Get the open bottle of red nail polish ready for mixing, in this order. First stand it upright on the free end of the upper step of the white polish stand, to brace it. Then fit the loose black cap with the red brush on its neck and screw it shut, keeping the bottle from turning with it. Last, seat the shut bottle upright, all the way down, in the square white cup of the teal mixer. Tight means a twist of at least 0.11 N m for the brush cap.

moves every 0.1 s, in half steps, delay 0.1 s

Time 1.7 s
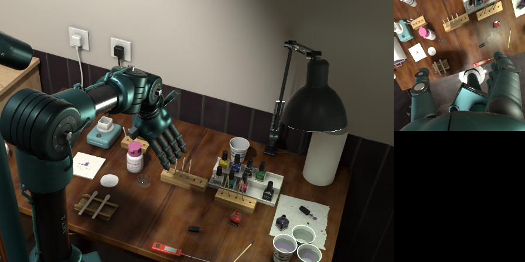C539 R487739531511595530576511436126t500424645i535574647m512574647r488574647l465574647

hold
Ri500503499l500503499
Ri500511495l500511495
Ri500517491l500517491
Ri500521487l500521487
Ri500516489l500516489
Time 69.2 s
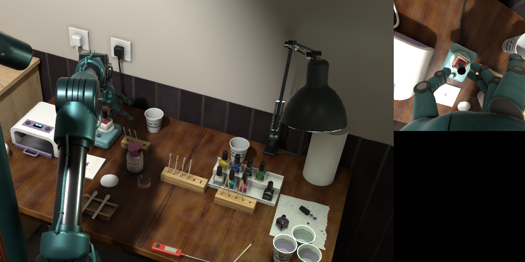C539 R435794633501597526599496511041t500471644i535599633m512531647r488528646l465599633

Ri500502498
R501486498i500502498
R501468498i500503497l500501499
R501446490
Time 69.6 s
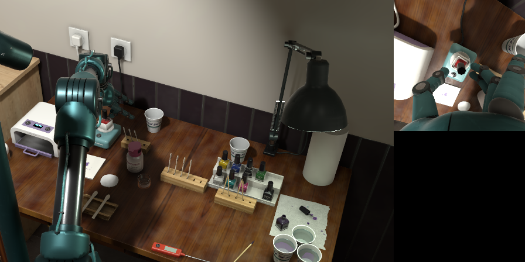C539 R435792633501597526599496511044t500468644i535600631m512531647r488530647l465602630

R500432479
R500424458
R500430435l500502498
R501436427
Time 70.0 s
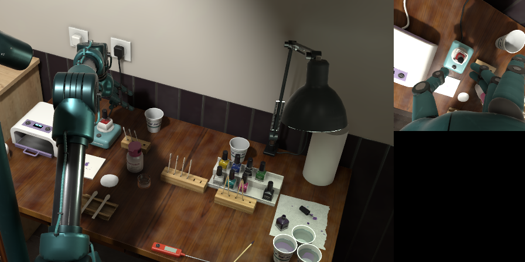C539 R435778627501596526599496511044t500468644i535600631m512530647r488530647l465601631

R502450436
R502464451
R501476467
R499488481
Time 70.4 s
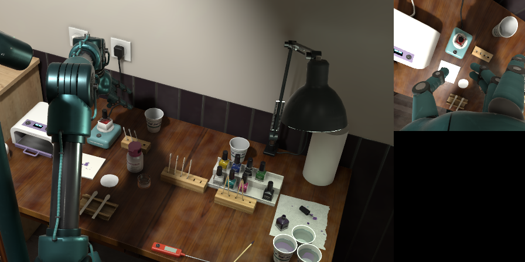C539 R436768615501596527599496511044t500468644i535600631m512530647r488530647l465601631

hold
R500498500
hold
hold
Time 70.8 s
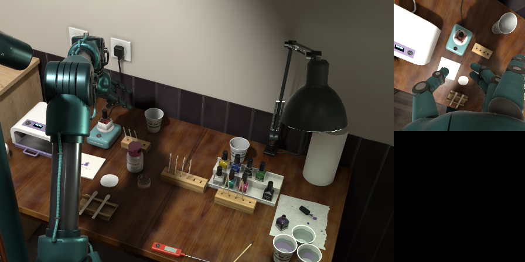C539 R436767613501597526599496511044t500468644i535600631m512530647r488530647l465601631

hold
hold
hold
hold
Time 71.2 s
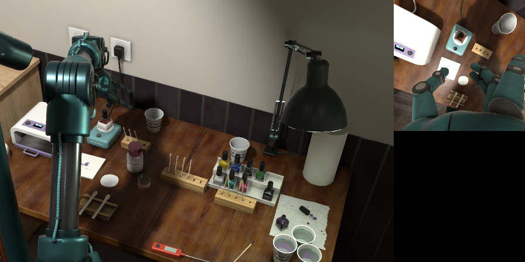C539 R436767613501597526599496511044t500468644i535600631m512530647r488530647l465601631

hold
hold
hold
hold
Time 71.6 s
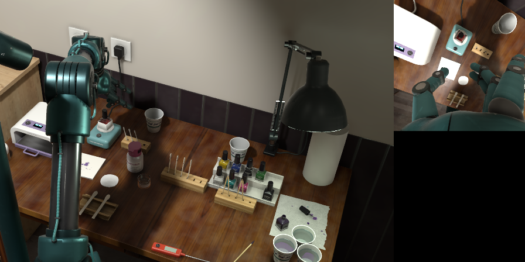C539 R436767613501597526599496511044t500468644i535600631m512530647r488530647l465601631

hold
hold
hold
hold
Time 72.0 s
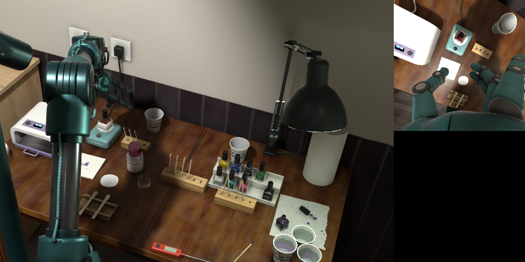C539 R436767613501597526599496511044t500468644i535600631m512530647r488530647l465601631

hold
hold
hold
hold
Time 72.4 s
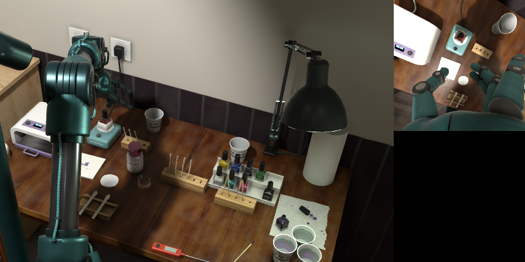C539 R436767613501597526599496511044t500468644i535600631m512530647r488530647l465601631

done
